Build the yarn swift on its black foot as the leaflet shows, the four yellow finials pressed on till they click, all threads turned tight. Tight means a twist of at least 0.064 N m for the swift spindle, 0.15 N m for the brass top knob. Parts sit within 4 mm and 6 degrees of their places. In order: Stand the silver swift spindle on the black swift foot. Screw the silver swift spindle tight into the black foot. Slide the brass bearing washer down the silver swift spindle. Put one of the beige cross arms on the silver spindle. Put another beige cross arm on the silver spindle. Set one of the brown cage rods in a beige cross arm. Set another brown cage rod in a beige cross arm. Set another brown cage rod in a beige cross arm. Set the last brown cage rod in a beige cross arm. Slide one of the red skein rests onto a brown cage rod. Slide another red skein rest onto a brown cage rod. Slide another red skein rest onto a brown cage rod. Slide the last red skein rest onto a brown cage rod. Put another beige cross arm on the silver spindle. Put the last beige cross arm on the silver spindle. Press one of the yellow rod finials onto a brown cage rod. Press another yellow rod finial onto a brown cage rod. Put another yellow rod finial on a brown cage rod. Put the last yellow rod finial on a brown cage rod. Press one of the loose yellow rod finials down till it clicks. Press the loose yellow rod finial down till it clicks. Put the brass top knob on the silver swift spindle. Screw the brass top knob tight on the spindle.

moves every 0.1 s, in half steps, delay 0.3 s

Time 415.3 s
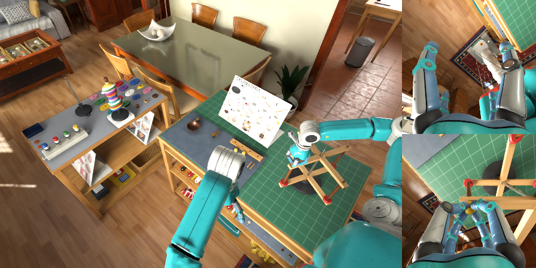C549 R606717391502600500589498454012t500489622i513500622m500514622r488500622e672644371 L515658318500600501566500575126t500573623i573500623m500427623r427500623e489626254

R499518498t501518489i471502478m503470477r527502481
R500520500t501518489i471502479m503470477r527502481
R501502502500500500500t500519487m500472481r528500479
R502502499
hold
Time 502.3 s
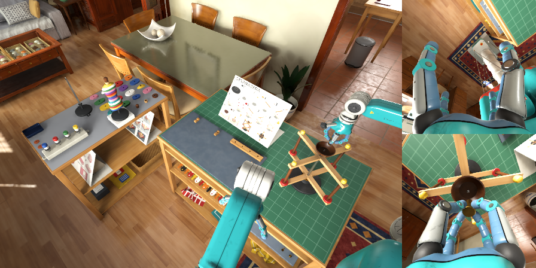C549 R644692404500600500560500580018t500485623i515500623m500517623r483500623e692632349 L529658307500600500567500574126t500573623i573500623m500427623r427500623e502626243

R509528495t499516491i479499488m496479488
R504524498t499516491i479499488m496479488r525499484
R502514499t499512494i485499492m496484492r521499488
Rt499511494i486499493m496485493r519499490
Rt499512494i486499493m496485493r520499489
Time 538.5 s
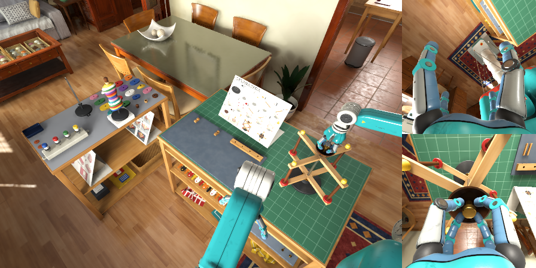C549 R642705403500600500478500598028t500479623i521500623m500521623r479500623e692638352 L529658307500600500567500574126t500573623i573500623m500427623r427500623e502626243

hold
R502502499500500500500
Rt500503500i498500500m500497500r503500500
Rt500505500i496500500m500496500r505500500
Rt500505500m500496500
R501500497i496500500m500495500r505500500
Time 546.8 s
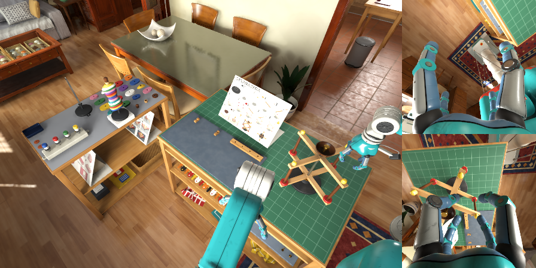C549 R643678368500600500400500502050t500468623i532500623m500532623r469500623e697610323 L529658307500600500567500574126t500573623i573500623m500427623r427500623e502626243

hold
hold
hold
hold
hold
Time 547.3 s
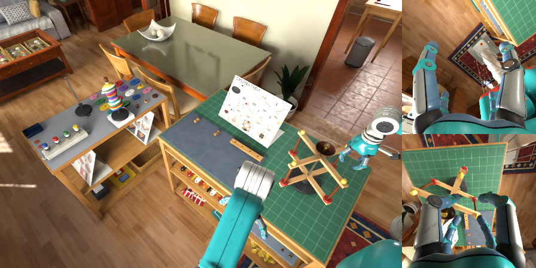C549 R643678368500600500400500502050t500468623i532500623m500532623r469500623e697610323 L529658307500600500567500574126t500573623i573500623m500427623r427500623e502626243

hold
hold
hold
hold
hold
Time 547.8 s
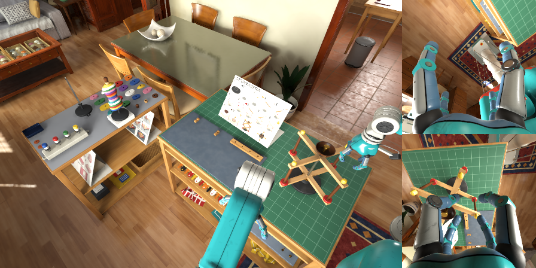C549 R643678368500600500400500502050t500468623i532500623m500532623r469500623e697610323 L529658307500600500567500574126t500573623i573500623m500427623r427500623e502626243

done
